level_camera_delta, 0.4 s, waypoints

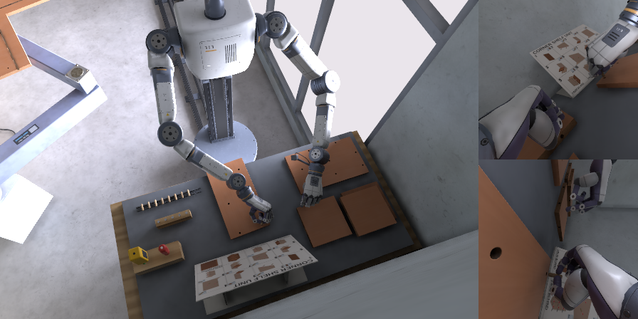R 99 1351 337, 4 62 -79, 100 -9 -2, 0, tips 18 36 106, 19 54 108, 6 44 68, -9 41 61, -21 40 55. L 276 1346 423, -19 83 -52, 14 55 83, 0, tips 21 -44 81, 18 -47 124, 6 -43 74, -10 -40 66, -22 -39 60. Base. Camera 1412, 0 90 43, 100 0 0

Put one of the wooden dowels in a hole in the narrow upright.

R501508500499500502500t500503498i500497498m500500500r500500501l500500500 L500500500t500500500i500500500m500500500r500500500l500500500 B500500500
